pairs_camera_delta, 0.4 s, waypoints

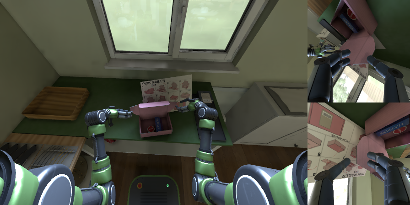R 189 16 825, -63 2 78, -55 70 -46, 40, tips 0 -29 146, 12 28 147, -12 28 147. L -173 68 774, 73 3 69, -66 -23 71, 39, tips 0 28 145, 12 -28 146, -12 -28 147. Base. Head 0 52. Camera 855, 0 -61 -79

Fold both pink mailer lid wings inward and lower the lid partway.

R: position x=+2 y=-11 z=+6 rotation rx=+3.7 ry=-0.2 rz=-10.5 grip=-1 index index_x=+0 index_y=+0 index_z=+0 middle middle_x=+0 middle_y=+0 middle_z=+0 | L: position x=-12 y=-12 z=+13 rotation rx=+12.9 ry=-10.0 rz=+13.5 grip=+1 thumb thumb_x=+0 thumb_y=+0 thumb_z=+0 index index_x=+0 index_y=-1 index_z=+0 middle middle_x=+0 middle_y=+1 middle_z=+0 | base forward=+0 left=+0 turn_left=+0.0
